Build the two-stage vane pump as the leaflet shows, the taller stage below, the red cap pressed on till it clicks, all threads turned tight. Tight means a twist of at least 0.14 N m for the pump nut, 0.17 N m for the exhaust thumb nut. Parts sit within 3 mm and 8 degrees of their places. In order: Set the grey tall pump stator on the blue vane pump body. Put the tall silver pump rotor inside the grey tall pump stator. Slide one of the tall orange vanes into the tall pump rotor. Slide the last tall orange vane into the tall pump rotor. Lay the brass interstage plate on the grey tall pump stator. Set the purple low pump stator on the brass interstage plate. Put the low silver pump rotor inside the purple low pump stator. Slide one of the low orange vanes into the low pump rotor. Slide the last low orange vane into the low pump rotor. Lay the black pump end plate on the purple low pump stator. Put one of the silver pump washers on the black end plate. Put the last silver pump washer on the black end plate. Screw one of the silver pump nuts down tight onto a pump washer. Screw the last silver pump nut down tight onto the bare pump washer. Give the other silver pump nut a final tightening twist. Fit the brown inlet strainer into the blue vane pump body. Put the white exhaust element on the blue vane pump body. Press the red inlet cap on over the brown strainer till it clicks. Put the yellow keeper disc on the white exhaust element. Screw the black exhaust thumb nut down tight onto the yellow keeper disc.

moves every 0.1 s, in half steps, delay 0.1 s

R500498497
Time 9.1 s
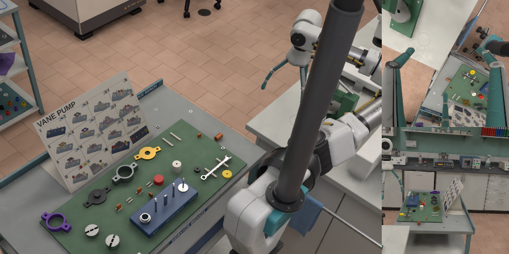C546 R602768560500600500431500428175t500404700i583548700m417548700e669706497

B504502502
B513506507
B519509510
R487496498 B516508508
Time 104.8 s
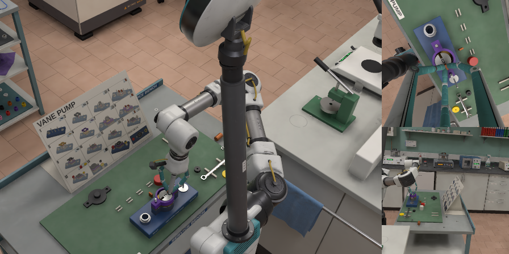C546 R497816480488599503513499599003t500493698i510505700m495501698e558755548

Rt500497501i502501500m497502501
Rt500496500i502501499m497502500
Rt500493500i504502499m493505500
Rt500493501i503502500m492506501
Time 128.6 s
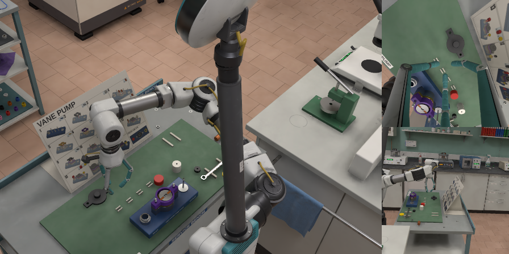C546 R446819484499600500519500598036t500476700i521512700m479512699e522753534

R413554519
R438548514
R465532506
R484514500
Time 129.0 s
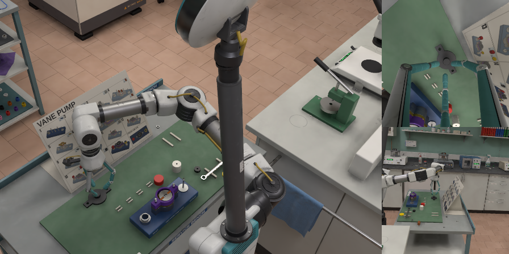C546 R432828487501600500521500598036t500476700i521512700m479512699e512758528

hold
hold
hold
R500514497
R500528497
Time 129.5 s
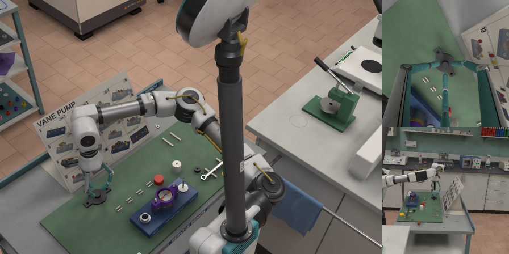C546 R431829488500600500521500598036t500476700i521512700m479512699e510759527

R500538497
R500536497
R502524496
R502512496
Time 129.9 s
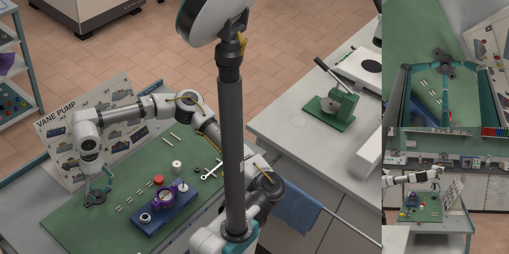C546 R431834488500600500521500598036t500476700i521512700m479512699e510762528

hold
Rt500503500i497498500m502499500
Rt500505500i495497500m504498500
Rt500505500
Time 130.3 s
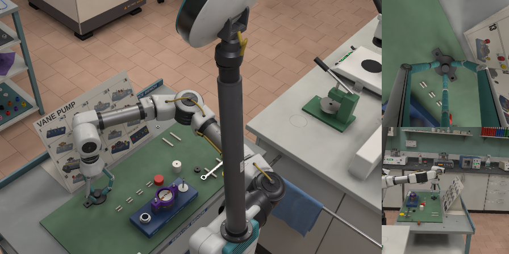C546 R431836488500600500521500598035t500476700i520512700m480511699e510763528

Rt500505500i495497500m504498500
Rt500505500i495497500m504498500
Rt500505500i495497500m504498500
Rt500502500i498498499m501499500
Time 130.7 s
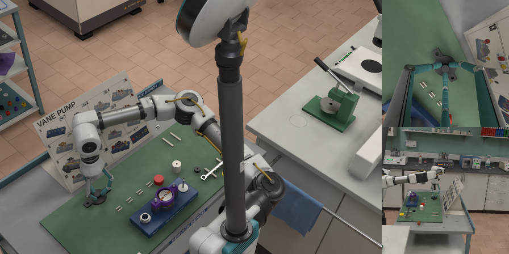C546 R431836488500600500521500598022t500483700i514509700m484509700e510763528

Rt500507497i490494496m509495497
Rt500513495i482490492m517490493
Rt500517494i478487491m521488491
R500496497t500516494i479488491
R500484497
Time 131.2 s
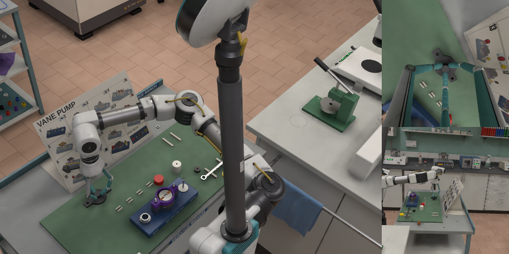C546 R431836488500600500521500598019t500485699i513508699m485508699e510763528

R500468497t500515495
R500456497
R500452497
R500462497
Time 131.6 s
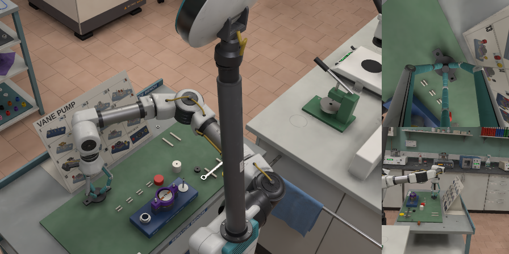C546 R431832488500600500521500598018t500486699i513508699m485508699e510761528

hold
hold
hold
hold
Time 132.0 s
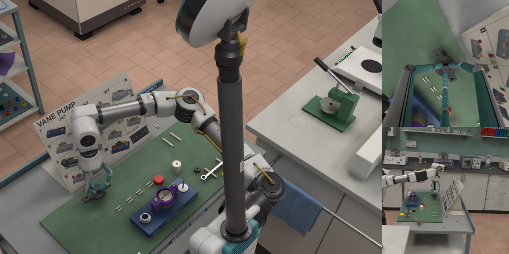C546 R431828488500600500521500598018t500486699i513508699m485508699e510759527

R513480494t500514495m521489491
R530464492
R556448489
R578440486500498500500
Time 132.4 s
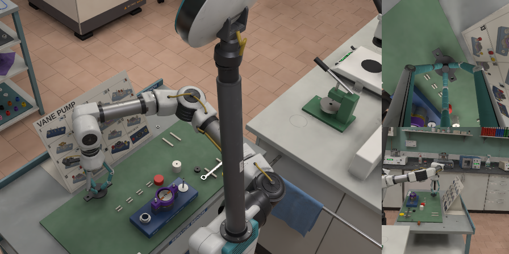C546 R433825487500600500521500598018t500486699i513508699m486508699e512758528

R598438482e563464533
R609438480502498499500e572462535
R618438478
R621440478502498499500
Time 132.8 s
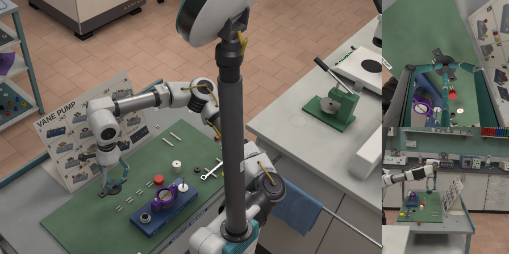C546 R449816485500600500520500598018t500486699i513508699m486508699e521752533

R621442478
R622442477
R622444477
R622452477502498499500e578478523
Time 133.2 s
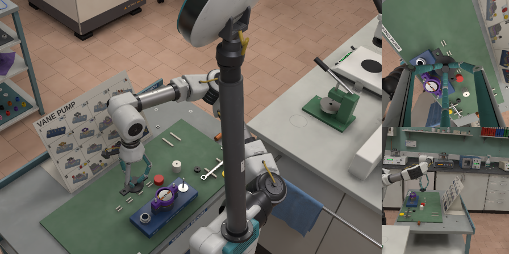C546 R468807481499600501519499598018t500486699i513508699m486508699e533747538

R617474479i479488491m522490491e574486521
R607498480e568496521
R584518484
R556530489
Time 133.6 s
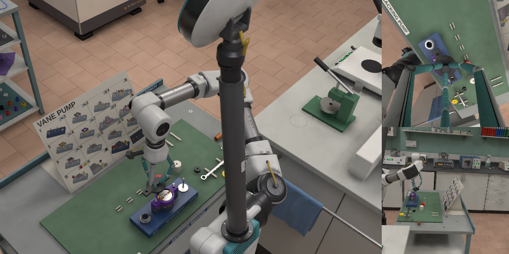C546 R487804478499600502518498598018t500486699i513508699m486509699e545744541

R532522491
R515512493
hold
hold
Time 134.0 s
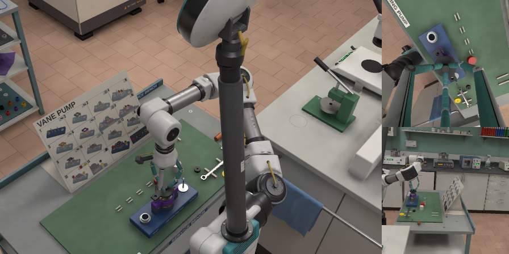C546 R492807477500600502518498598018t500486699i513508699m486509699e549746543

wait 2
R500498497
R500500497502502499500
R500502497
R500504497500502500500
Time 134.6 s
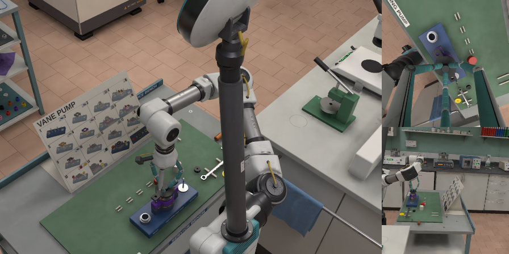C546 R492808478500600502518498598018t500486699i513508699m486509699e549746543

R500504497500502500500
R500506497
R500514497
R499522496
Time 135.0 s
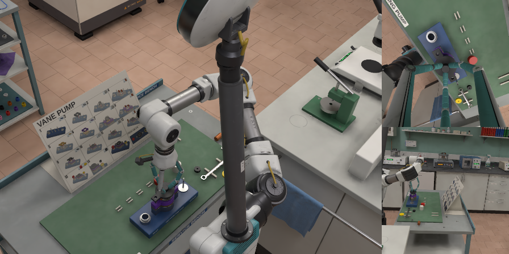C546 R492809478500600502519498598018t500486699i513508699m486509699e549746543

R500524497
R500520497
R500512497t500513496i478489491m522489491
hold
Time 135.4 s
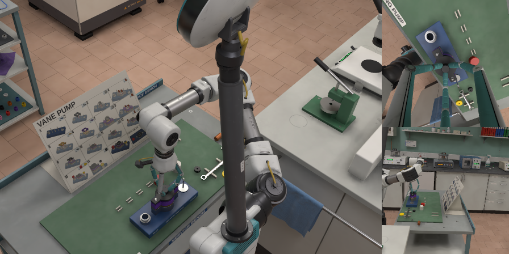C546 R492813478501600502520498598018t500486699i513508699m486509699e548748544

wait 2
R500500497t500507498i489494496m511494496
Rt500500499i500500501m500500501
Rt500499500i501500500m499501500
Rt500499500i501501500m499501500
Rt500498500i501501499m499501499
Rt500497500i502501500m498501500
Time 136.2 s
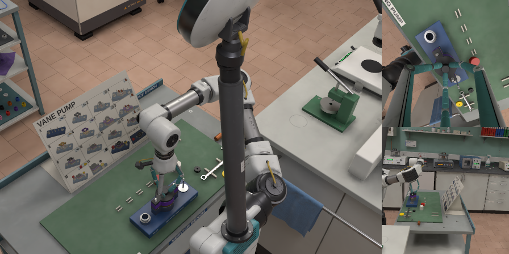C546 R492814478500600502519498598023t500483699i515509700m484510699e548749544

Rt500495500i505502500m496502500
Ri504502500m497501500
Rt500497501
hold
